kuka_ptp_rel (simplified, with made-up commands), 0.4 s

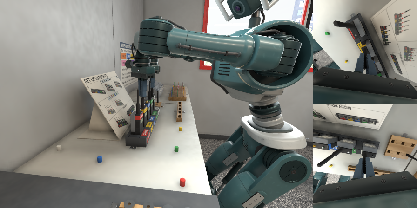R joints 96 58 -90 103 -85 94 22, 455 -279 191, 0 0 -100, 41 -91 0, 7. L joints 97 12 -91 87 97 -91 -55, 453 -10 192, 0 0 -100, 77 -64 0, 8. Torso joints 341. Base. Camera 288 727 346, 13 -96 -26, -99 -14 2

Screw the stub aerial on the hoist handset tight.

R: PTP_REL {A1 -0.28, A2 0.22, A3 0.20, A4 0.19, A5 -0.18, A6 -0.24, A7 47.83}
R: GRIP(0.0)
L: PTP_REL {A1 -1.34, A2 -0.43, A3 1.73, A4 -0.57, A5 -1.27, A6 -1.89, A7 -48.78}
L: GRIP(0.0)
